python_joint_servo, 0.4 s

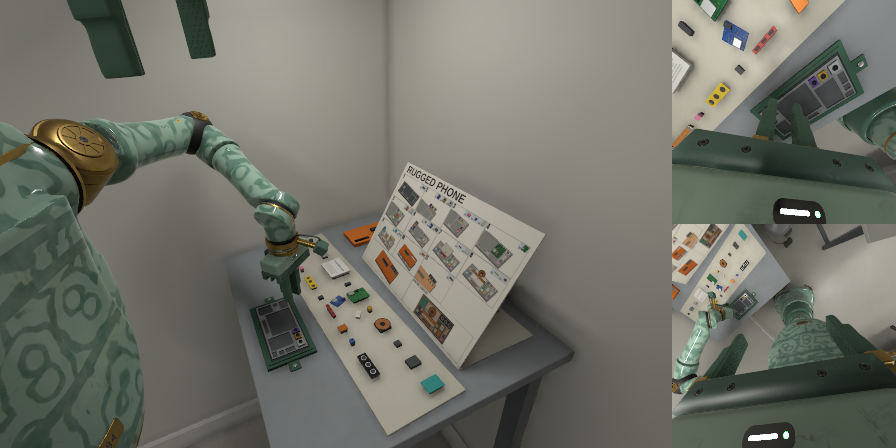R joints 148 -3 -94 63 -89 135 -159, 344 54 598, 0 0 -100, 0 -100 0, 110. L joints 45 83 -72 124 -136 79 -4, 304 382 81, 0 -1 -100, -44 -90 1, 20. Torso joints 378. Base. Camera 479 -217 603, -9 86 -50, 100 5 -8
right.servo_j([2.581, -0.052, -1.649, 1.101, -1.557, 2.362, -2.774])
right.gripper.move(0.110)
left.servo_j([0.782, 1.451, -1.263, 2.161, -2.368, 1.371, -0.067])
left.gripper.move(0.020)
torso.move(0.378)
base.move(0.000, 0.000, 0.000)

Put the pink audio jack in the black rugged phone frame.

left.servo_j([0.746, 1.563, -1.247, 2.077, -2.232, 1.260, 0.073])
